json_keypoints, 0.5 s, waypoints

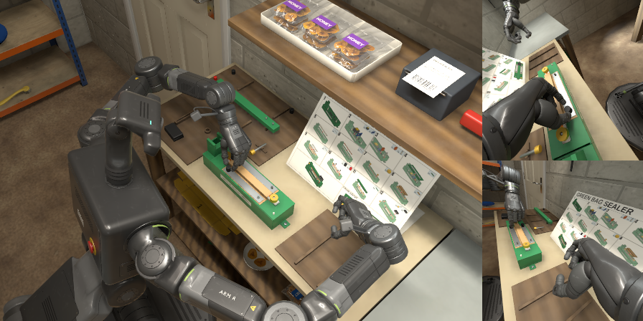R 526 -304 947, -28 44 -85, 64 75 18, 21, tips 16 22 106, 17 72 108, 6 43 74, -10 40 66, -22 39 59. L 406 44 892, -20 -3 -98, -17 99 0, 9, tips 15 -30 125, 15 -63 126, 6 -43 73, -10 -41 65, -21 -39 60. Base. Camera -15 -746 2000, 32 55 -77, 86 -51 0
{"right": {"points": [559.7, -356.9, 1048.9, 512.7, -319.1, 943.2, 538.5, -288.7, 950.4], "thumb": [16.4, 22.1, 106.2], "index": [16.7, 72.2, 107.5], "middle": [6.4, 43.2, 73.7], "ring": [-10.2, 40.2, 65.8], "little": [-21.7, 39.4, 59.5]}, "left": {"points": [428.9, 48.0, 1009.2, 403.1, 58.6, 891.6, 407.9, 30.3, 891.5], "thumb": [15.4, -29.6, 124.6], "index": [15.2, -63.3, 126.1], "middle": [6.3, -43.3, 73.5], "ring": [-9.7, -40.9, 65.2], "little": [-21.4, -39.1, 59.5]}, "base": [0.0, 0.0, 0.000]}

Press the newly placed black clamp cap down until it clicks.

{"right": {"points": [559.5, -356.9, 1049.0, 512.6, -319.1, 943.3, 538.3, -288.8, 950.4], "index": [16.2, 71.8, 107.4], "middle": [6.4, 43.8, 73.1], "ring": [-10.2, 40.2, 65.9], "little": [-21.5, 39.5, 59.5]}, "left": {"points": [402.2, 43.2, 1016.6, 400.6, 53.2, 896.6, 403.9, 33.4, 896.6], "thumb": [15.0, -39.3, 124.6], "index": [16.6, -50.7, 125.3], "middle": [6.1, -43.5, 74.3], "ring": [-9.7, -41.0, 65.3], "little": [-21.1, -39.0, 59.9]}, "base": [-0.2, 0.0, 0.000]}
